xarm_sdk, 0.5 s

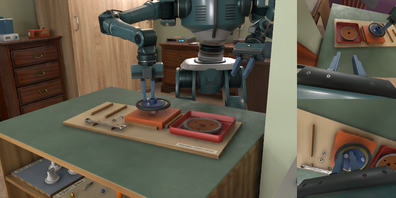R 502 -271 89, 0 1 -100, -10 99 1, 18. L 445 57 158, 55 -45 -70, -63 -77 -1, 36. Base. Camera 1516 -156 396, -95 -11 -30, -10 99 -4
right.set_servo_cartesian([502.3, -270.8, 88.9, 179.6, 0.3, -174.3])
right.set_gripper_position(140)
left.set_servo_cartesian([444.9, 57.3, 157.9, -179.5, -45.4, -39.8])
left.set_gripper_position(278)
base.move(0.0, 0.0, 0.0)

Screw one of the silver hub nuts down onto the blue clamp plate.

right.set_servo_cartesian([502.3, -270.2, 88.6, 179.6, 0.3, -174.0])
right.set_gripper_position(55)
left.set_servo_cartesian([444.9, 57.1, 157.7, -179.5, -45.4, -39.8])
